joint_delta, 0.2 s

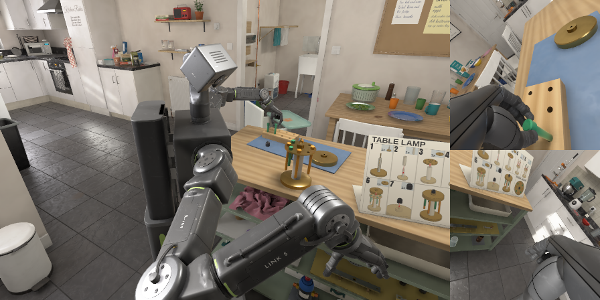R joints -64 61 92 126 90 -81 7, 314 -473 1024, 0 0 -100, 100 0 0, 81, tips 13 -10 103, 18 89 104, 3 90 105, -11 90 102, -24 88 86. L joints 109 75 -120 61 121 -51 -37, 536 577 927, 0 0 -100, -98 21 0, 12, tips 13 -28 104, 20 -52 105, 6 -52 105, -8 -34 53, -17 -33 48. Torso joints 659. Base. Camera 10 -772 1476, 14 88 -45, 99 -16 -1

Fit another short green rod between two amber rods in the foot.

L550502516508457446533488t501490497i499504499m500505498r500500498l501500499 B500500500
